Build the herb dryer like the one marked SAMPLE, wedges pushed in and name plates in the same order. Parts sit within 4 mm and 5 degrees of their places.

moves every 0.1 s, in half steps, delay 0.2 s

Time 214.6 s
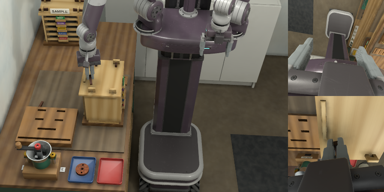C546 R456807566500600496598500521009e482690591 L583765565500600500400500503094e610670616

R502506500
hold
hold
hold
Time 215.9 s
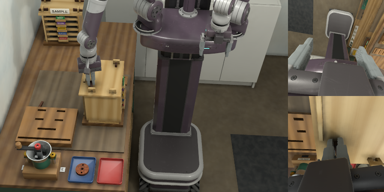C546 R456811563501600496598500521009e480693588 L583765565500600500400500503094e610670616

R513498499500532502500
R515498497500534500500
R511498496500522500500
R505498497500508500513
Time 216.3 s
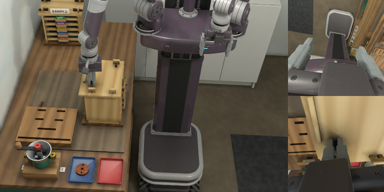C546 R458811563499600495600501503009e482692588 L583765566500600500400500503094e610670616

R502500499
hold
hold
hold
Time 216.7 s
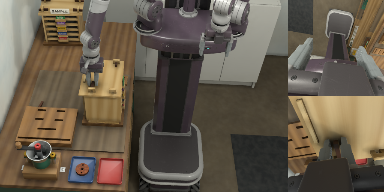C546 R458811563499600495600500496022e482692588 L583765565500600500400500503094e610670616

hold
R501494502
R501480502
R502466500500498500540
R502462499500488500540
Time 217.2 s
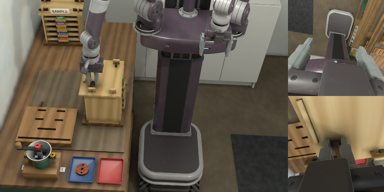C546 R458810563499600495600500497022e482691588 L583765565500600500400500503094e610670616

R502468499500474502530
R503482497499454504500
R501492494499436506500
R500496492496424507500
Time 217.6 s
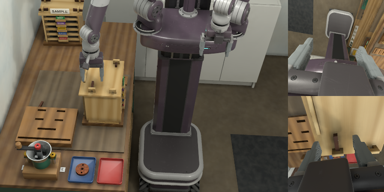C546 R458804562499600494599502516069e486687591 L583765566500600500400500503094e610670616

R500496490496418507500
R500496490496416507500
R502496492496414507500
R502496492496414509500
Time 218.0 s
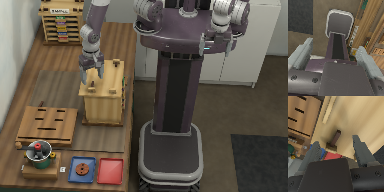C546 R458803560498600491574507567069e486687591 L583765565500600500400500503094e610670616

R502496492496418509500
R502498492498428508500
R501500494499442506500
R503510497499462504500
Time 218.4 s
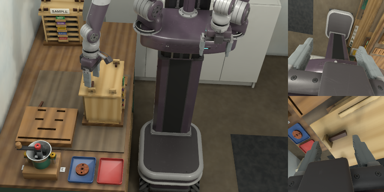C546 R458803558498599488523512597069e487688592 L583765565500600500400500503094e610670616

R502522499500478502500
R502528500500490500500
R502526500
R500516500
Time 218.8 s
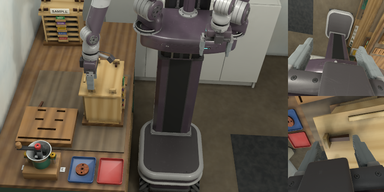C546 R458807558500599487503513599069e485691590 L583765565500600500400500503094e610670616

hold
hold
R503496503
R503496503500500500494
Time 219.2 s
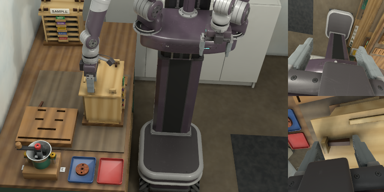C546 R458809557500599487503513599069e484692589 L583765565500600500400500503094e610670616

R502498500
R502498499500500500493
R503498497
R503498495498500500494
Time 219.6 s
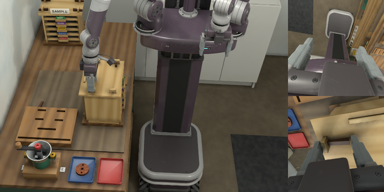C546 R458809557500599487503513599057e484692589 L583765565500600500400500503094e610670616

R502498492496500501500
R501498494496500501492
R501498494494500501500
R501498494494500501493
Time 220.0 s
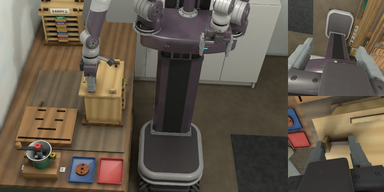C546 R458809556499599486503514599046e484692589 L583765566500600500400500503094e610670616

R501498494494500501500
R501498496494500501489
R500498498494500501500
R502498500494500501500
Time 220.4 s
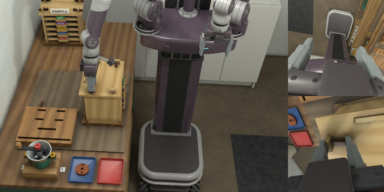C546 R458809555499598481503519598033e484693590 L583765565500600500400500503094e610670616

R502498500
hold
R502500500498500500507
hold
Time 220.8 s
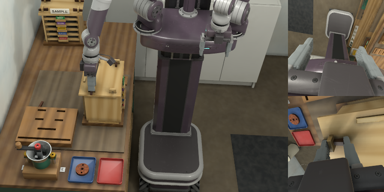C546 R458809555499598479503521598033e485693591 L583765565500600500400500503094e610670616

hold
hold
hold
R501498502500500500511
hold
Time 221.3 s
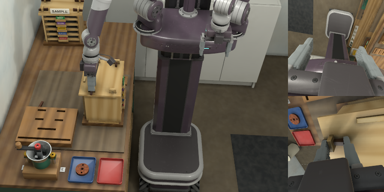C546 R458809555499598479503521598033e485693591 L583765565500600500400500503094e610670616

R502498500
hold
R502498500
hold
R501488504
R501470506
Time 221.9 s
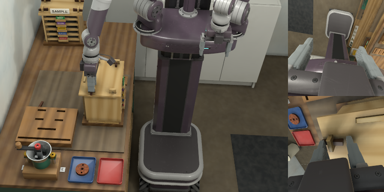C546 R458809555499598479503521598044e485693591 L583765565500600500400500503094e610670616

R493460513500496500500
R477460517501488502500
R450470521503478505500
R420484524504466507500
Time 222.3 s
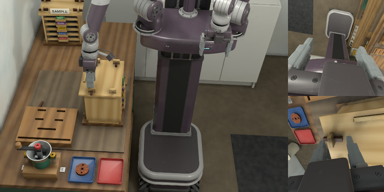C546 R456802557500598479499521598044e486689595 L583765565500600500400500503094e610670616

R395500528504454509476
R379508533505446512500
R381526535505442512500
R390552531505440512500
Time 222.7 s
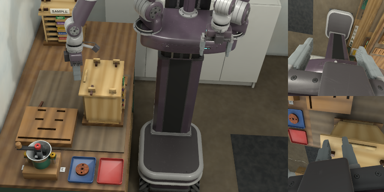C546 R435801563500598481468518593020e476693597 L583765565500600500400500503094e610670616

R405580527507440512500
R420598524505442512500
R429608522505444512500
R429612520505444512500
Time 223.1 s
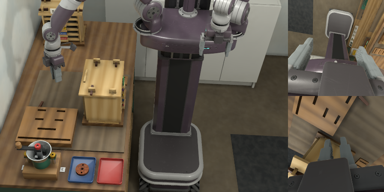C546 R414816568502599486431511571020e459710596 L583765566500600500400500503094e610670616

R432612519505444512500
R432610519504444511500
R438600518504450511500
R451588515504460509500
